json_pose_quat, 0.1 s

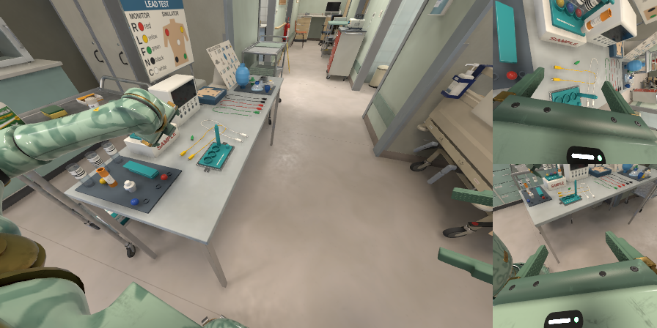R 416 -215 257, 36 82 -44, 93 -32 17, 110. L 511 459 202, 59 50 -63, 79 -22 57, 110. Base. Camera 186 32 493, 66 28 -70, 39 -92 0
{"right": {"position": [0.416, -0.215, 0.257], "rotation": [0.244, -0.666, -0.528, -0.467], "gripper": 0.110}, "left": {"position": [0.511, 0.459, 0.202], "rotation": [0.024, 0.653, 0.624, 0.429], "gripper": 0.110}, "base": [0.000, 0.000, 0.000]}

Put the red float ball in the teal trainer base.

{"left": {"position": [0.486, 0.472, 0.184], "rotation": [-0.072, 0.711, 0.591, 0.375]}}
